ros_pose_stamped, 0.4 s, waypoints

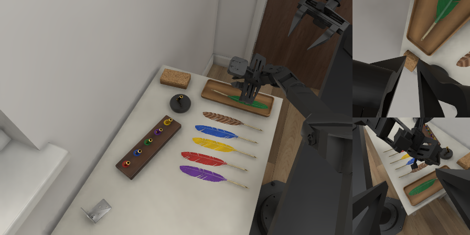R 309 -150 258, 29 77 -57, 96 -23 17, 66. L 450 -40 116, 69 -27 -67, -13 86 -49, 16. Camera 291 568 754, 32 -49 -81, -86 -51 -3
right_pose: {position: {x: 0.3095, y: -0.1502, z: 0.2580}, orientation: {x: -0.672, y: -0.577, z: -0.407, w: 0.224}}
right_gripper: {position: 0.0660}
left_pose: {position: {x: 0.4498, y: -0.0400, z: 0.1162}, orientation: {x: -0.156, y: 0.900, z: -0.211, w: 0.348}}
left_gripper: {position: 0.0161}

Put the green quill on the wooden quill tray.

right_pose: {position: {x: 0.3096, y: -0.1503, z: 0.2578}, orientation: {x: -0.672, y: -0.577, z: -0.406, w: 0.223}}
left_pose: {position: {x: 0.4471, y: -0.0393, z: 0.1182}, orientation: {x: -0.156, y: 0.900, z: -0.211, w: 0.348}}
left_gripper: {position: 0.0160}
